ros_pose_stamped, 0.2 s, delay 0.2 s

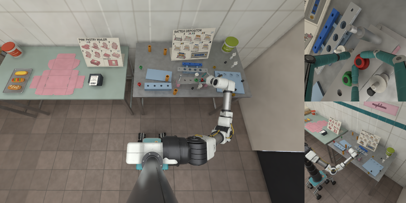R 658 -490 103, 62 4 -78, -78 -3 -63, 24, tips 0 -18 200, 17 9 199, -16 9 199. Base. Head 0 69. Camera 35 -11 1096, 36 1 -93, 0 -100 -1
pose: {position: {x: 0.6582, y: -0.4902, z: 0.1033}, orientation: {x: -0.682, y: 0.652, z: -0.224, w: 0.246}}
gripper: {position: 0.0242}
thumb: {thumb_x: 0.0000, thumb_y: -0.0182, thumb_z: 0.1996}
index: {index_x: 0.0166, index_y: 0.0091, index_z: 0.1993}
middle: {middle_x: -0.0160, middle_y: 0.0089, middle_z: 0.1993}
base: {forward: 0.0000, left: 0.0000, turn_left: 0.000}
head: {pan: 0.000, tilt: 1.198}

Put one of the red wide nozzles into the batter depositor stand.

pose: {position: {x: 0.6592, y: -0.4905, z: 0.1033}, orientation: {x: -0.682, y: 0.652, z: -0.224, w: 0.245}}
gripper: {position: 0.0125}
thumb: {thumb_x: 0.0000, thumb_y: -0.0252, thumb_z: 0.1996}
index: {index_x: 0.0105, index_y: 0.0110, index_z: 0.1972}
middle: {middle_x: -0.0111, middle_y: 0.0118, middle_z: 0.1973}
base: {forward: -0.0001, left: 0.0000, turn_left: 0.000}
